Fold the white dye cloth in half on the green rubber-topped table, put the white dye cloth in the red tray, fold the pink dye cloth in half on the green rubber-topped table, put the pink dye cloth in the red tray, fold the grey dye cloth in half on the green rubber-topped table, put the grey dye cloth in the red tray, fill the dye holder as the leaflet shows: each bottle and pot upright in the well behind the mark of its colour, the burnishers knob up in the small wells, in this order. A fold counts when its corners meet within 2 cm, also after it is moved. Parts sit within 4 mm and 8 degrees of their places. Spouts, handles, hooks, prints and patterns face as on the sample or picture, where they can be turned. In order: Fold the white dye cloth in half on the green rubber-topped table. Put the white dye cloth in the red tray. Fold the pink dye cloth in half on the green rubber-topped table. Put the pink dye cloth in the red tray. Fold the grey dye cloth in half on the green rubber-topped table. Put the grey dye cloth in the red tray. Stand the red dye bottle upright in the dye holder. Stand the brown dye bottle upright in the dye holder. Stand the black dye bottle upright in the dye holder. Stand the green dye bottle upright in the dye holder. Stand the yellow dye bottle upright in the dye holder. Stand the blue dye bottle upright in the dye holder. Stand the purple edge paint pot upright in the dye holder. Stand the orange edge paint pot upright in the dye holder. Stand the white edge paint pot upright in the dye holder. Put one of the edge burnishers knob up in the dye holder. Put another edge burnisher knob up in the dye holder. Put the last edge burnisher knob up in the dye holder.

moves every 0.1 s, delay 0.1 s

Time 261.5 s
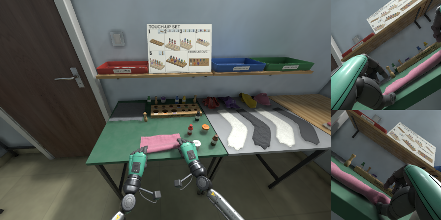C536 R517630349476558578483418555020t515522624i515572625m507544574r490541566l478539559e578605229 L473630336508557582495582443022t515479624i515428625m506456574r490460566l478461560e424606213 E500528

Lt499501501
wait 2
R500500498
R500500495
R500500493501500501500 Lt499502500
R501499491t500496501e503499492
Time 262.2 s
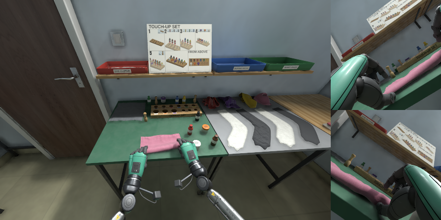C536 R517630348476558578483418555021t514522624i515572625m507544574r490541566l478539559e578605228 L473631336508557582495582443021t515478625i515428625m506456574r490460566l478461560e424606213 E500528

R502499490
R503500490t501497501
R505500491
R506501492
R506500494
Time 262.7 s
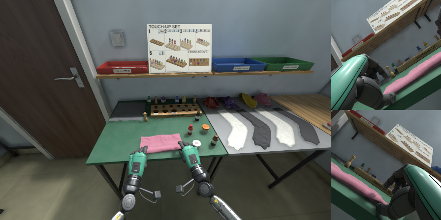C536 R519630343476557579484418554021t515521625i515572625m507544574r490541566l478539559e581604223 L473630336508557582495582443021t514478625i515428625m506456574r490460566l478461560e424606213 E500528

R506500495t500497500
Lt500502499
hold
Rt499498500
hold
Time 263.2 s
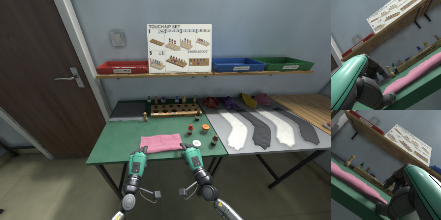C536 R521630341476557579484418554021t516521625i515572625m507544574r490541566l478539559e583603222 L473631336508557582495582443021t515478624i515428625m506456574r490460566l478461560e423606213 E500528

R500500501499500500500i500501500
R499500502496501499500 Lt500502501
R499500503493501498500t499497500
R499500503493501497500i500501500e468510483
R498497503495500498500t499496500 Lt501502501
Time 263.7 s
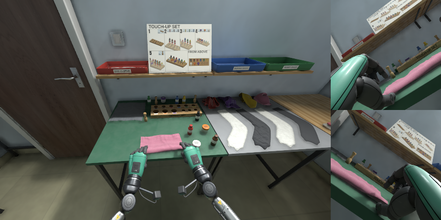C536 R520630342478563575483422560021t515521624i515572625m507544574r490541566l478539559e576605218 L473630336508557582495582443022t514478624i515428625m506456574r490460566l478461560e423606213 E500528

R498496503495500498500t499494500i500502500 L500500500
R499498504491501497500t500497500
R499500505487501496500i500502500
R498501505485501496500t501501500
R498500505485502496500i500502500
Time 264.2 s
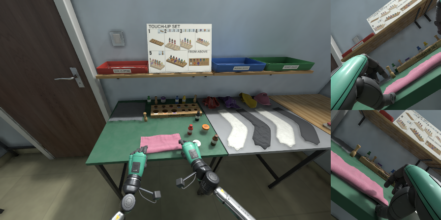C536 R520630344483576562480435574027t515517624i515575625m507544574r490541566l478539559e589600232 L473630336508557582495582443021t515478625i515428625m506456574r490460566l478461560e423606212 E500528

R498501506485502496500i500501500 Lt501502500
R498502506485501496500t500499500i500501500
R498503506486501497500i500501500
R499502506487501497500
R499502506489501497500
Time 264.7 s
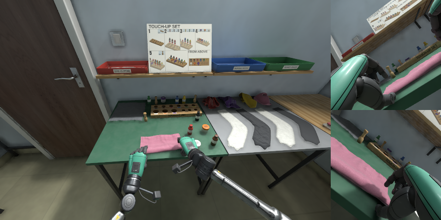C536 R519631346490591541479457588028t515517624i515577625m507544574r490541566l478539559e592594246 L473630336508557582495582443021t515478625i515428625m506456574r490460566l478461560e423606212 E500528

R499502506491501497500t500498500
R499501505494501499500
R499501505
R499501504
R500501504 Lt500502500
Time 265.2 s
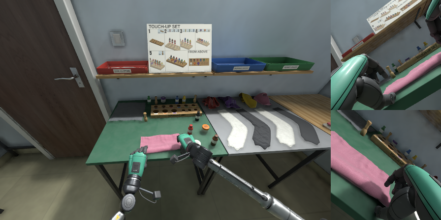C536 R519631348492594533479467592031t515514624i515577625m507544574r490541566l478539559e591593251 L473630336508557582495582443021t515478625i515428625m506456574r490460566l478461560e423606213 E500528

Rt500502500
Rt499503500
L500500500500499500500
Rt499503500
hold
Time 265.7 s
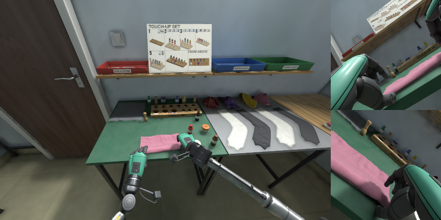C536 R519632349492594533479467592029t515516624i515577625m507544574r490541566l478539559e591593252 L473630336507557582496582443022t515479624i515428625m506456574r490460566l478461560e424606212 E500528

R500501500501500500500i500499500
R500500500504500501500
R500500499506499501500t500501500 Lt500501500
R500500498508499502500
R500500498509499502500t500502500i500499500
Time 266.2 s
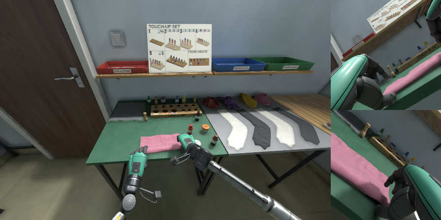C536 R519631348491592538479461590028t515517624i515576625m507544574r490541566l478539559e591594250 L473630336507557582496582443021t515478624i515428625m506456574r490460566l478461560e424606212 E500528

R500500498511499503500t501505500i501495500
R500500498512499503500t501510499i501490499m500500497r500500497l501500498
R500500497513499503500t501515498i501485497e496509478
R501499497514499504500t501511498m500500497r500500497l501501497
R501499496515499505500t500495501i499505501m500500502r500500502l500500502
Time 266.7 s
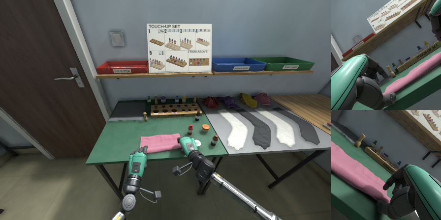C536 R519631347485581557480441578007t516531623i516562623m507544571r490541563l479539557e589598238 L473630336507557582496582443021t515478624i515428625m506456574r490460566l478461560e424606212 E500528

R501499496515498504500t499492501i499508502r500500502l500500502
R501500497514498503500t499493502
R502501497511499503500r500500501l500500501e468514471
R502502497509500503500e476509480
R502502498509500502500t500501500i500499500e491503492 Lt499501500
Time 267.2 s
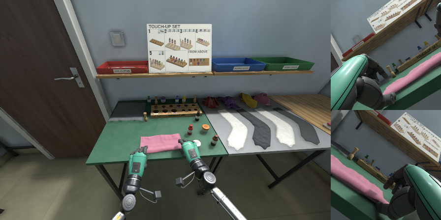C536 R520630346479565573482424563018t515523625i515570625m507544574r490541566l479539560e576605223 L473630336507557582496582443022t515479624i515428625m506456574r490460566l478461560e424606212 E500528

R500502499509499502500
R499501500508498502500t500501500e519493514
R500500502505499502500
R499499503t500502500i500499500
R499499503501500500500t500499500
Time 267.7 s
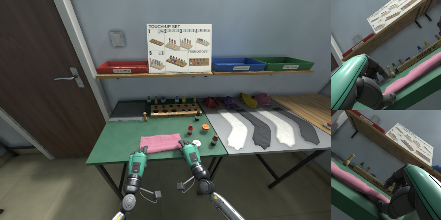C536 R519631347476556579484417554015t515526624i515569625m507544574r490541566l479539560e580604227 L473630336507557582496582443022t515479624i515428625m506456574r490460566l478461560e424606212 E500528

R499500504t500499500 Lt500500501
R500500504501500500500t500499500
R500499503
Lt500501500
Lt500501499
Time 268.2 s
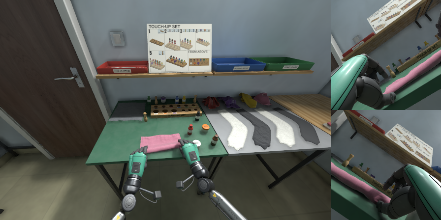C536 R519631348476555580483417553016t515525624i515568625m507544574r490541566l479539560e580604229 L473630336507557582496582443021t515478624i515428625m506456574r490460566l478461560e424606212 E500528

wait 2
R499500502496501499500i500501500
R499500503493501498500t500499500
R499499503493501498500e471510484
R499497502495501499500t500498500e476507489
R499497502495501499500t500498500i500501500e492502498
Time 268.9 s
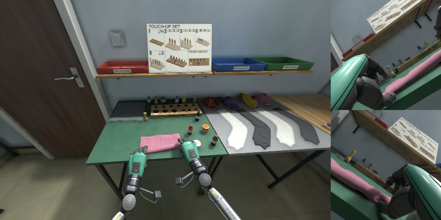C536 R519631349478563574483422561017t515525624i516569625m507544574r490541566l479539560e570607223 L473630336507557582496582443021t515478624i515428625m506456574r490460566l478461560e424606212 E500528

R498496504493500498500t500498500
R498499504490501497500t500499500
R500502504486502496500t500499500i499502500
R499502504484502496500
R498500504483501496500t500499500
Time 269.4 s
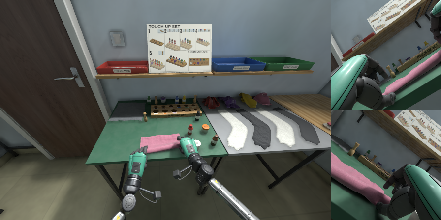C536 R518630351484577562481436575019t515523624i515571625m507544574r490541566l479539560e586600238 L473630336507557582496582443021t515478624i515428625m506456574r490460566l478461560e424606212 E500528

R499500503483502496500 Lt501500501
R499500503483502496500
R499501504484502496500
R499501504485502497500i500499500
R499501503485502497500t500501500i501500500
